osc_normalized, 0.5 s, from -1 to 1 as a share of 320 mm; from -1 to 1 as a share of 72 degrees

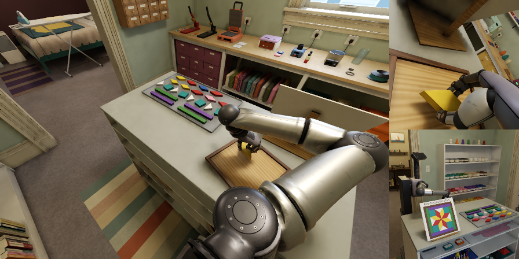R 168 -465 62, -1 0 -100, -87 -50 0, 30, tips 12 18 104, 20 60 105, 6 60 105, -8 37 46. Base. Head -50 47. Camera 100 -64 554, 44 -52 -73, -77 -64 0

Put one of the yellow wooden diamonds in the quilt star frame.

[0.011, 0.001, -0.027, 0.001, -0.001, -0.014, 0.64, 0.000, 0.000, 0.000, 0.000, 0.000, 0.000, 0.000, 0.000, 0.000, 0.000, 0.000, 0.000, 0.000, 0.000, 0.000, 0.000, 0.000]
